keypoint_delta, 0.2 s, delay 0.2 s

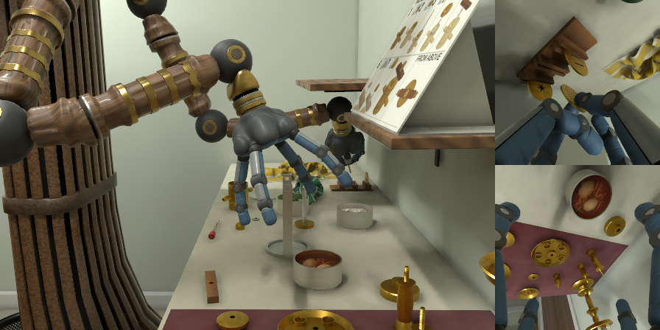R 77 232 834, 38 91 -18, 82 -42 -39, 195, tips 0 -110 179, 109 0 179, 0 109 179, -109 0 179. L 358 325 1656, 24 73 64, -97 20 13, 0, tips 0 8 178, -25 0 125, 0 -10 174, -44 0 179. Camera 1209, 0 19 98, 100 2 0

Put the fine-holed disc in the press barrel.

R500500500t500500500i500500500m500500500r500500500 L406485526568494473563484470t500490494i500500500m500507496r500500500
